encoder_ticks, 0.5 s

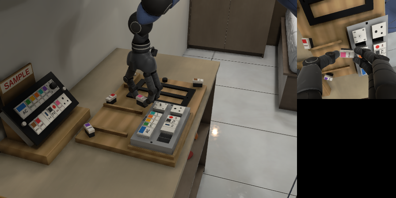R joints 129 15 -124 97 -64 34 17, 782 -22 125, 0 0 -100, -88 48 -1, 40, tips 0 -31 176, 15 31 178, -15 31 178. Torso joints 466. Base. Camera 587 876 697, 16 -83 -54, -98 -18 -1
3519,2221,637,3148,1320,2439,2237,40,0,-31,176,15,31,178,-15,31,178,466,0,0,2048

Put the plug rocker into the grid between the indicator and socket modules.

3560,2252,682,3319,1349,2414,2184,25,0,-23,174,15,25,176,-15,26,176,465,0,0,2048
